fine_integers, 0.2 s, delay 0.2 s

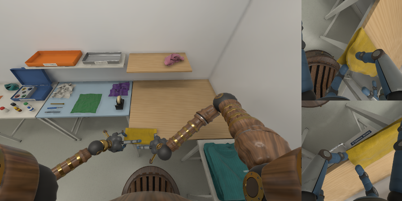R 389 -43 820, 46 11 -88, 86 21 47, 36, tips 0 -28 179, 145 0 158, 0 28 179, -146 0 157. L 413 208 818, 44 -41 -80, 88 2 47, 36, tips 0 28 179, 146 0 157, 0 -28 179, -146 0 157. Base. Head 0 52. Camera 109 2 1730, 61 0 -79, 0 -100 0
38857,-4329,82008,17249,21900,5456,3624,0,-2775,17862,14530,-2,15828,-23,2810,17856,-14586,-3,15722,41312,20819,81755,18448,16931,644,3571,0,2773,17906,14556,-14,15750,20,-2758,17871,-14579,-3,15727,0,0,0,-8,9090

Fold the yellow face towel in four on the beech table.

38912,-5380,85144,17344,21821,5417,4056,0,-2974,17862,14591,-2,15794,-23,3010,17856,-14595,-4,15712,41267,23535,82333,18680,16340,565,3976,0,2973,17906,14566,-16,15777,20,-2958,17871,-14549,-3,15760,14,4,0,3,9090
